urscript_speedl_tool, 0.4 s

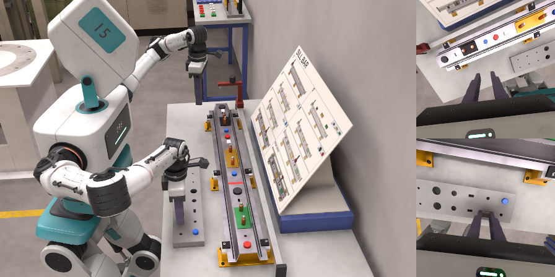R -115 933 978, 0 100 0, 6 0 -100, 21. L -53 768 1453, 0 100 0, -18 0 -98, 30. Base. Camera 982, -2 55 84, 100 3 0

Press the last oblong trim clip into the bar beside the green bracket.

speedl(in_tool([0.092, -0.008, -0.109, 0.00, 0.00, 0.00]), a=5) # right
rq_move(255) # right
speedl(in_tool([0.000, 0.000, 0.000, 0.00, 0.00, 0.00]), a=5) # left
rq_move(195) # left
set_base([0.000, 0.000, 0.000])
